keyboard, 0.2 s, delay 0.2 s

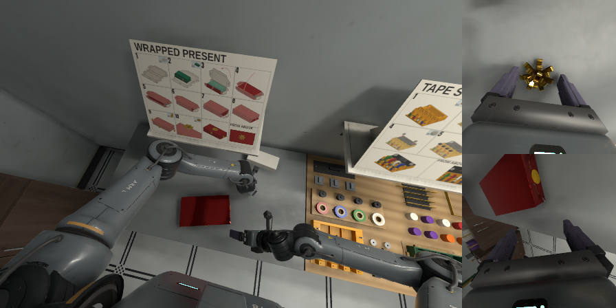R 49 756 -56, -53 84 9, 84 54 -6, 94. L 87 865 165, 13 98 14, 72 0 -69, 80. Base. Camera 890, 0 92 38, 100 0 0

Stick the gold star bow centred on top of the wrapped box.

L> x22
